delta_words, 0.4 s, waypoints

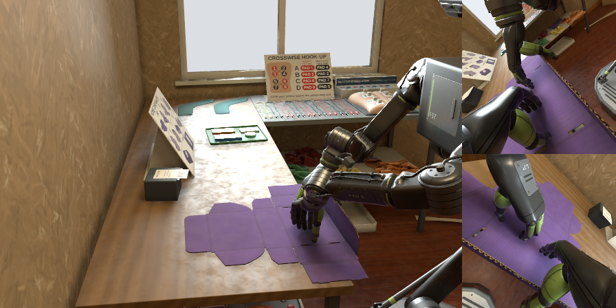R 265 656 1241, 23 97 3, -97 23 -11, 96, tips 16 -11 123, 21 106 124, 4 107 125, -13 107 122, -28 104 102. L 218 669 1127, -1 100 0, 10 0 -99, 52, tips 15 -13 124, 21 -81 126, 4 -80 125, -12 -81 122, -27 -83 109. Base. Camera 1447, -1 36 93, 100 2 0

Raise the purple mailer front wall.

R right 7 down 14 away 2 tipaway 0t499502500i500500499m500499500r500500499l500500500 L right 2 down 12 near 3 tipaway 0 close 15t496496499i499503500m500500501r500500500l500500500 B500500500
